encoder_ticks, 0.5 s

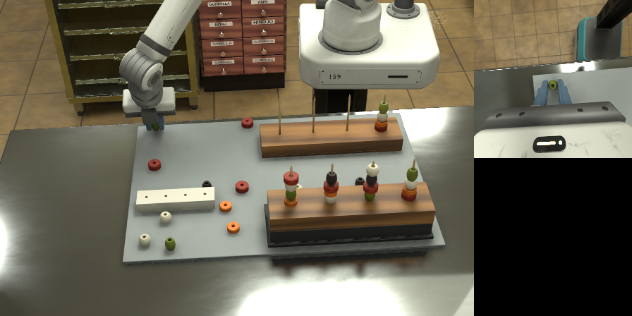R joints 48 47 87 -20 61 -42, 384 -466 931, -37 -3 -93, -10 100 0, 18. Torso joints 554. Camera 1651 -162 1930, -75 -7 -65, -6 100 -4
2599,2586,3034,1819,2742,1573,18,554

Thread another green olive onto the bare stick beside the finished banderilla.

2537,2481,3138,1839,2757,1621,16,554
